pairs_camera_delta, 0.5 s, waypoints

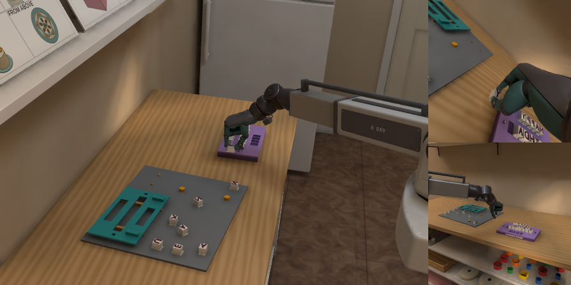R 58 8 1882, -17 87 46, -97 -22 5, 2, tips 15 32 122, 16 64 123, 7 33 70, -8 28 64, -17 31 56. Base. Camera 1753, 5 -89 -46

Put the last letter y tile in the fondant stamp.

position x=+34 y=-32 z=+83 rotation rx=-0.2 ry=+2.2 rz=+1.3 grip=-2 thumb thumb_x=+1 thumb_y=+8 thumb_z=-2 index index_x=+1 index_y=-7 index_z=-1 middle middle_x=+0 middle_y=+0 middle_z=+0 ring ring_x=+0 ring_y=+0 ring_z=-1 little little_x=+1 little_y=-1 little_z=+1 | base forward=+0 left=+0 turn_left=+0.0
